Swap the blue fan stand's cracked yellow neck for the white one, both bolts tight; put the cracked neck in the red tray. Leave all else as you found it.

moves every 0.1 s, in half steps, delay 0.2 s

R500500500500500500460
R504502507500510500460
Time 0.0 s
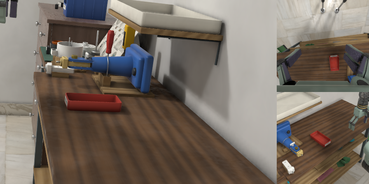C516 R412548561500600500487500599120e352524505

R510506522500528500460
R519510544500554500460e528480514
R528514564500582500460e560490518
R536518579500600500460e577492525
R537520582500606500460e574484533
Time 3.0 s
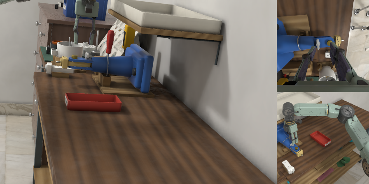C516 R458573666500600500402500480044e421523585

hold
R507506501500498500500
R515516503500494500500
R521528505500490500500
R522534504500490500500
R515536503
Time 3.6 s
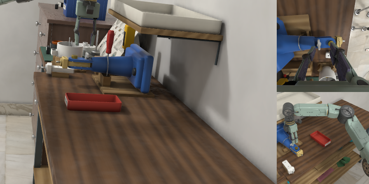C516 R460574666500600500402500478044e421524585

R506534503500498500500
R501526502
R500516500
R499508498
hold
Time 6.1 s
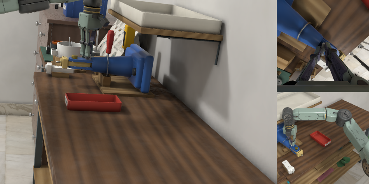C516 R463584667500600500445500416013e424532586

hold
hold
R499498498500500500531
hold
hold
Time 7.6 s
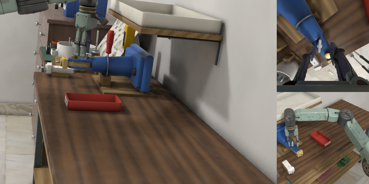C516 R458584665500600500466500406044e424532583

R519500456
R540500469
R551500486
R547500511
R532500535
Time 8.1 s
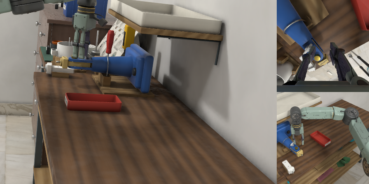C516 R461583655500600500466500406044e423532573

R507500546
R480500547
R460500531
R447500511e500500487
R452498487
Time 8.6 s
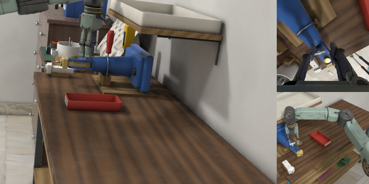C516 R463583664500600500466500406044e424532583

R469498464
R495500453
R521500455
R541500471
R553500489
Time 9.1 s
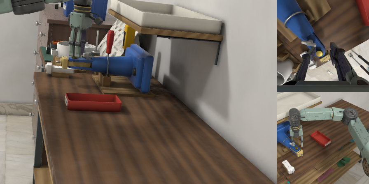C516 R456583658501600500466500406044e423532575

R545500517
R529500537
R504500546
R479500545
R459500529
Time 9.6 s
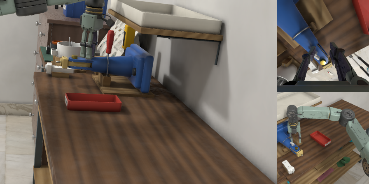C516 R466583660500600500466500406044e424533580

R447500508
R453498484
R471498463
R496500454
R524500455
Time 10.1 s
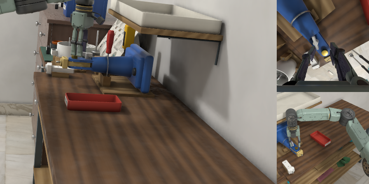C516 R456583663501600500466500406044e424532580

R542500473
R553500492
R545500517
R529500537
R502500546
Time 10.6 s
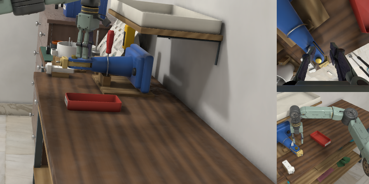C516 R464583656500600500466500406044e423532575

R475500546
R456500528
R446500506
R456498481
R472498461
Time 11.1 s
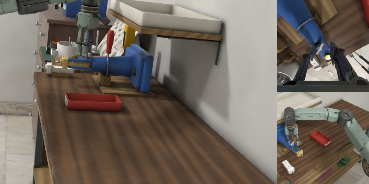C516 R460583665500600500466500406044e424532583

R499500455
R525500457
R545500474
R553500497
R544500519
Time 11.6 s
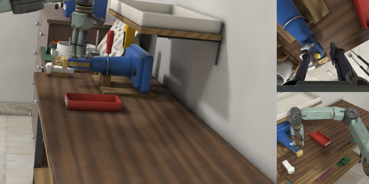C516 R458583656500600500466500406044e423531573

R525500539
R502500546
R473500542
R455500526e500502504
R446500504
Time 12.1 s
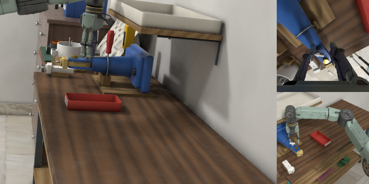C516 R465583663500600500466500406044e424533583

R474500498
R524500510
R543502517
R528504510
hold
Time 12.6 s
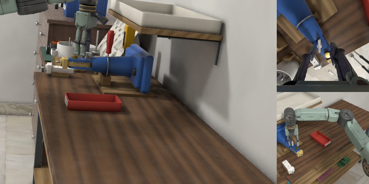C516 R461583666500600500466500406044e424533583

R500498500
R500500500500500500460
R500500500500500500460
R500500500500500500460
R500500500500500500464
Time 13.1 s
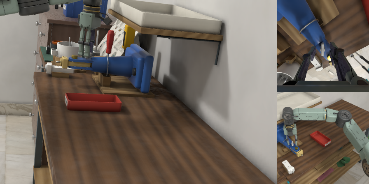C516 R463583667500600500466500406039e424533586

hold
hold
hold
hold
hold
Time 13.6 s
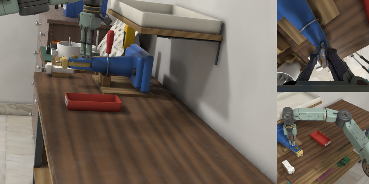C516 R463583667500600500466500406013e424533586

hold
R500498500
R500494500
R500492500
hold
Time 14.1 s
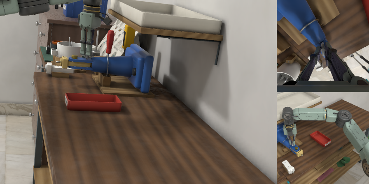C516 R463583667500600500466500406013e424533586

R500498500
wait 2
R500490500
R500478500
R500462500
R499452498500498500500
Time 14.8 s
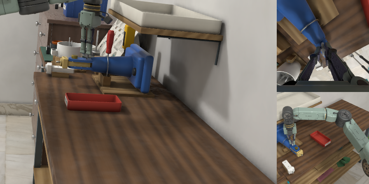C516 R463581667500600500466500406013e424532586

R498444488500486500500
R496442471500470500500
R490456439502440499500
R484474411502410499500
R483484396501396497500
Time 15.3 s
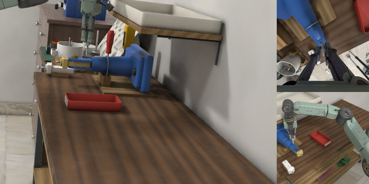C516 R463568664500600500476500403013e422527586

R484488395501392497500
R487496391501388497500
R490506389501386497500e471518400
R498520392500388496500e464516404
R502528394499388494500e458514409
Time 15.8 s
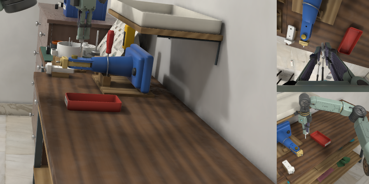C516 R458563638502600503563501422013e418529559

R506536397497390495500e457522416
R506536397497390495500e454518423
R506538397499390494500e453530425
R505536400498392492500e454538432
R507538403498396492500e451528438
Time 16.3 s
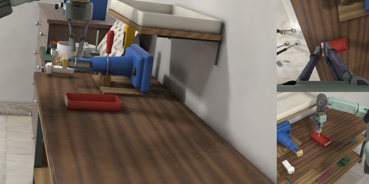C516 R459571610503600505599496513013e407534535

R507542412498404492500e456530449
R505552438499432494500e467538461
R502558465498462496500
R501550488497484499500
R499532498
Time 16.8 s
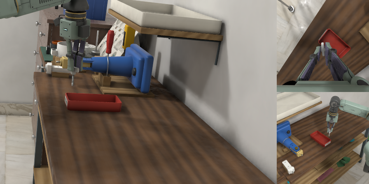C516 R461582587504600509555490583013e396544520

R500516500
hold
hold
hold
R500504500
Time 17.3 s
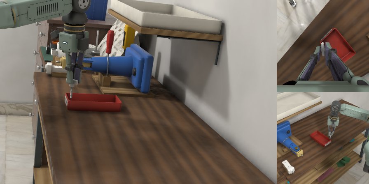C516 R461590585504600508549491587013e395548519

R500510500
R500520500502498499500
R500526500
R499532498500500500500
R499530498
R498522496
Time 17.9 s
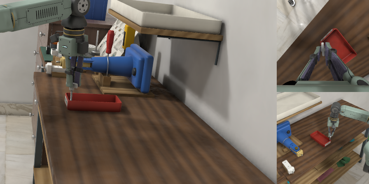C516 R461594585505600509548490587013e395550518

R497514495
R497508495
R498506496
R499504498
R499504498500500500518
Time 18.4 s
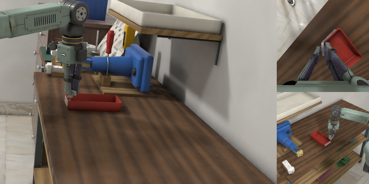C516 R460599584505600508549491587013e394553517

hold
hold
hold
hold
hold
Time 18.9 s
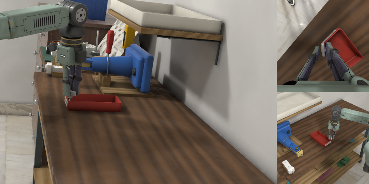C516 R460600584505600508549491587024e393553517

hold
hold
R500490500
R499476498500500500503
R497454499
R496434502
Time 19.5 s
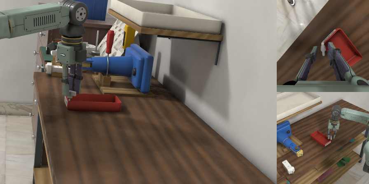C516 R460598584505600508549491587031e393553517

R498422517
R496424539498500501500
R493446567496500502500
R491468593496500502500
R490484603
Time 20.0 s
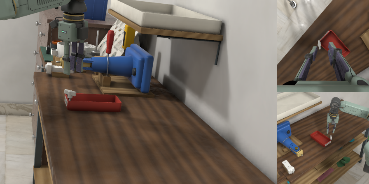C516 R459580589504600508549491587034e395544520

R489488601498500501500
R488490604496500502500
R489490601
R488490604498500501500
R489488606498500501500
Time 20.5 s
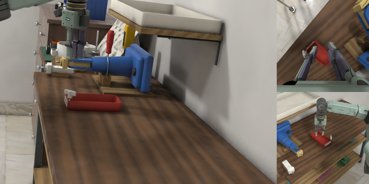C516 R456576616503600504549495587034e408536536

R490490603496500502500
R490490603
R489494606498500501500
R491500601498500501500
R493512592498500501500
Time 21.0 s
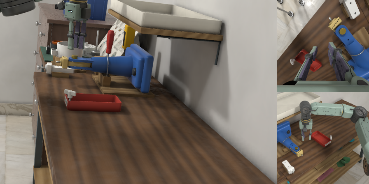C516 R453573644501600501549498587034e419531559

R494524578
R496540548500500500500
R500548516
R501544502
R500534500
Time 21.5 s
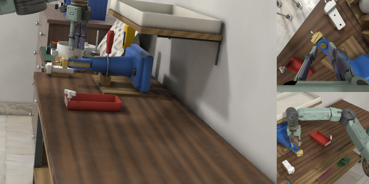C516 R451580664500600499549501587034e424532579

R500522500
R500512500
R499506498
hold
hold
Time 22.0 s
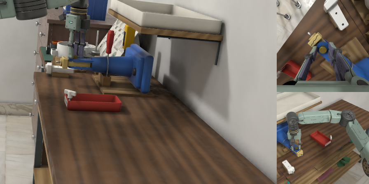C516 R451586664500600500549500587034e425536578

hold
R500500500500500500466
hold
hold
hold
hold
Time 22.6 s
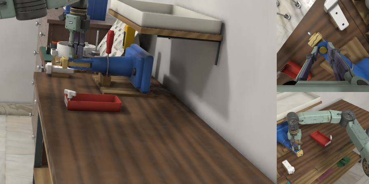C516 R451587664500600500549500587023e425536578

hold
hold
hold
R500500500500476500500
R500500500500432500500
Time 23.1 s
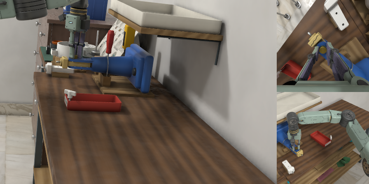C516 R451587664500600500549500587021e425536578

R500500500500398500500
R500500500500386500500
R500500500500386500500
R500500500500386500500
R500500500500412500500
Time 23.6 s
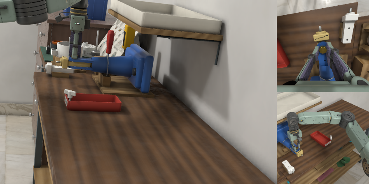C516 R451587664500600500467500594021e426540578

R500500500500454500500
hold
hold
R500500500500500500510
R498500501500500500507
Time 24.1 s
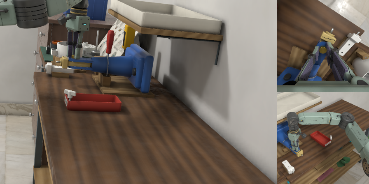C516 R452587664500600500432500574021e426541578

hold
R500500500
R500500496
R488500477
R474498464
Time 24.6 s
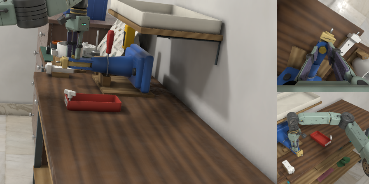C516 R451587664500600500432500574028e426541578

R473498483
R485498510
R507500530
R528502535
R536500537
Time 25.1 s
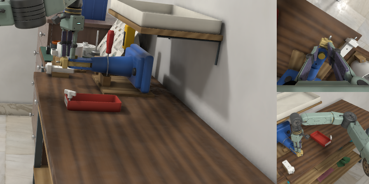C516 R447586662500600500432500574028e425541574

R534500538
R531500520
R526500497
R499500473
R471500463
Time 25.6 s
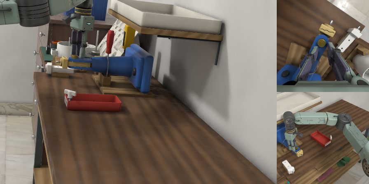C516 R456586668500600500432500574028e426541584

R459500454
R458500457
R470500482
R482500509
R504502529
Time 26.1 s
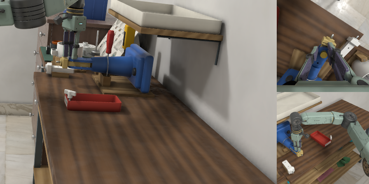C516 R448586660501600501432500574029e425541574

R527502533
R538500536
R536500537
R531500520
R525500496
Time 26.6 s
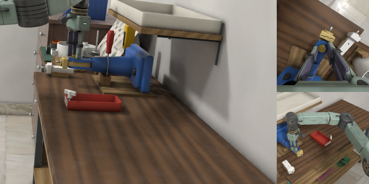C516 R453586666500600499433500574029e426541580

R501500472
R471500463
R459500454
R458500457
R467500481
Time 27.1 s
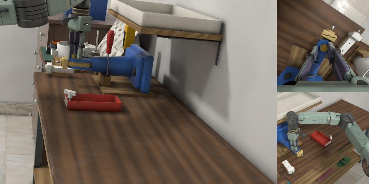C516 R452586663500600501432500574029e426541579

R482500509
R504500529
R525502534
R537500535
R537502539
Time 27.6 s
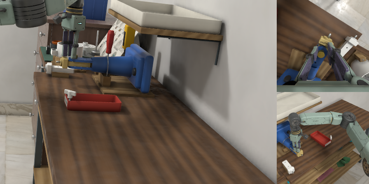C516 R448586663500600500433500574029e426541576

R531500520
R524500494
R501500472
R471500463
R459500454
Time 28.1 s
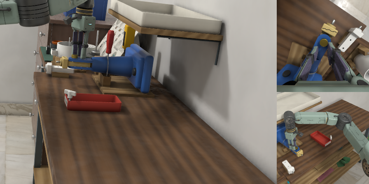C516 R456586667500600500432500574030e426541584

R458500457
R467500481
R482500509
R504500529
R527502533
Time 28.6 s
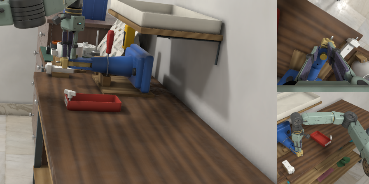C516 R447586660501600501432500574028e425541573

R538500536
R537500539
R531500520
R524500494
R498500471
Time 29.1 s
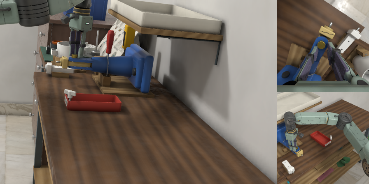C516 R454586668500600500433500574028e426540583

R471500463
R459500454
R458500457
R467500481
R481502508
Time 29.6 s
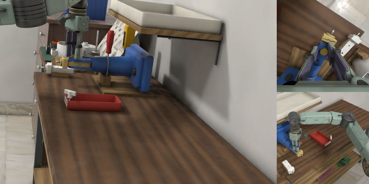C516 R450586661501600501432500574029e426541576

R504502529
R526500536
R537500535
R536500537
R531500520
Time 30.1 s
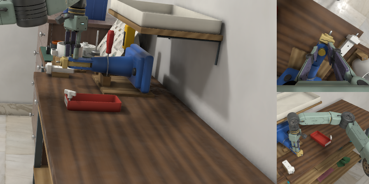C516 R451586664500600500433500574029e426540578

R529500498
R518500491
R506500494
hold
hold
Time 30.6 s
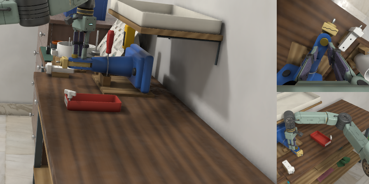C516 R457586668500600500432500574029e426541584

R480500484
R461502473497500499471
R465502478
hold
R498500501501500502500
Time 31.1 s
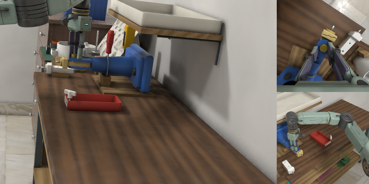C516 R452587664500600500433500574028e426541580

hold
hold
hold
hold
hold
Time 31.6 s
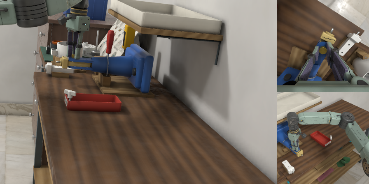C516 R451587664500600500433500574022e426541578

hold
hold
R500496500
R500492500
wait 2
R498492501500500500510
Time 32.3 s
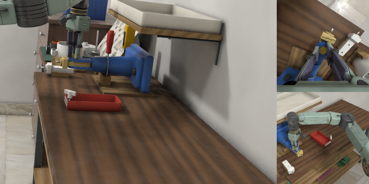C516 R451587664500600500433500574021e426541578

hold
hold
hold
R502502499500524500500
R502502499500570500500
